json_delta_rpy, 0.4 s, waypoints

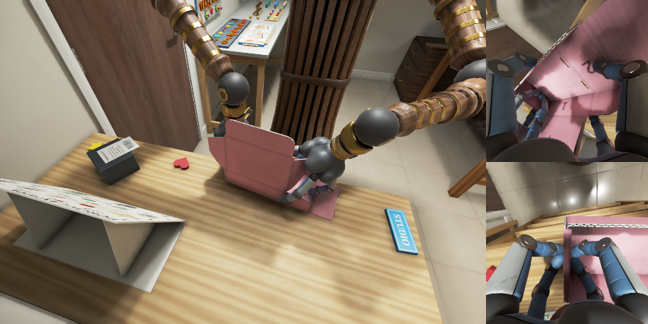R 642 -230 821, 0 0 -100, 82 57 0, 21, tips 0 -22 171, 19 3 170, 3 18 169, -14 -7 174. L 684 -31 859, -10 -49 -87, 11 86 -50, 138, tips 0 78 179, 87 1 179, 0 -80 179, -81 0 179. Base. Camera 1153 -67 1396, -66 -18 -73, -26 96 0

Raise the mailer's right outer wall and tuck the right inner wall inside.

{"right": {"position": {"x": -0.1, "y": -0.3, "z": 5.4}, "rotation": {"roll": 0.0, "pitch": 0.1, "yaw": 0.0}, "grip": 0.33, "thumb": {"thumb_x": 0.0, "thumb_y": -18.7, "thumb_z": 7.1}, "index": {"index_x": 22.0, "index_y": -2.0, "index_z": 8.0}, "middle": {"middle_x": -2.9, "middle_y": 23.8, "middle_z": 8.6}, "ring": {"ring_x": -28.5, "ring_y": 6.6, "ring_z": 4.6}}, "left": {"position": {"x": 0.0, "y": -1.3, "z": -3.8}, "rotation": {"roll": -0.8, "pitch": 0.2, "yaw": 0.3}, "grip": 0.73, "thumb": {"thumb_x": 0.0, "thumb_y": 4.6, "thumb_z": 0.6}, "index": {"index_x": -6.3, "index_y": -0.9, "index_z": -0.1}, "middle": {"middle_x": 0.0, "middle_y": 0.1, "middle_z": 0.0}, "ring": {"ring_x": 1.1, "ring_y": -0.2, "ring_z": 0.0}}, "base": {"forward": -0.1, "left": -0.2, "turn_left": 0.0}}
